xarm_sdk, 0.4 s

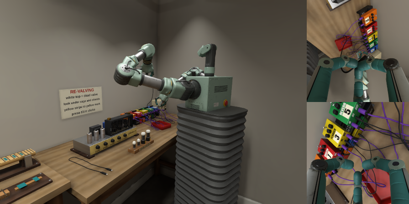R 577 -13 171, 54 18 -82, -78 -26 -57, 20, tips 0 -18 133, 16 9 132, -15 9 133. L 374 262 431, 50 -31 -81, 82 48 32, 1, tips 0 7 129, 9 -3 133, -8 -2 134. Base. Camera -621 953 482, 78 -60 -17, -60 -80 1
right.set_servo_cartesian([576.9, -12.9, 171.0, -145.2, 0.2, -71.5])
right.set_gripper_position(119)
right.move_thumb(0.0, -18.0, 132.7)
right.move_index(15.5, 9.1, 132.3)
right.move_middle(-15.5, 8.7, 132.8)
left.set_servo_cartesian([373.6, 262.1, 431.2, 158.5, 29.1, 109.3])
left.set_gripper_position(5)
left.move_thumb(0.0, 7.5, 129.0)
left.move_index(9.5, -2.7, 133.3)
left.move_middle(-7.6, -2.5, 133.6)
base.move(0.0, 0.0, 0.0)

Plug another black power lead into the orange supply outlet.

right.set_servo_cartesian([576.9, -13.0, 170.8, -145.2, 0.2, -71.5])
right.move_thumb(0.0, -17.8, 133.0)
right.move_index(14.9, 9.1, 132.3)
right.move_middle(-15.1, 8.4, 132.1)
left.set_servo_cartesian([316.7, 260.7, 430.9, 159.0, 29.1, 109.3])
left.set_gripper_position(0)
left.move_thumb(0.0, 1.0, 125.2)
left.move_index(-7.1, 4.3, 119.3)
left.move_middle(11.3, 6.5, 117.4)
base.move(0.0, 0.1, 0.0)
